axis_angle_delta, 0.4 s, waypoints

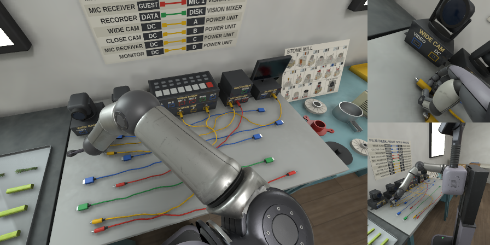R 604 36 0, 9 19 -98, 91 -43 0, 1, tips 15 28 89, 16 47 91, 5 37 59, -8 34 53. Base. Head -35 52. Camera 113 -44 630, 50 -35 -79, -57 -82 0

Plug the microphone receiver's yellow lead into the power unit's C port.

position: 0.0 0.0 0.0; rotation: -0.05 -0.32 0.95 0.9; gripper: 0.0; thumb: 0.3 2.3 -1.4; index: 0.5 -2.1 -1.7; middle: 0.0 0.0 -0.3; ring: 0.0 0.0 -0.3
base: 0.0 0.0 0.0
head: 0.1 0.0
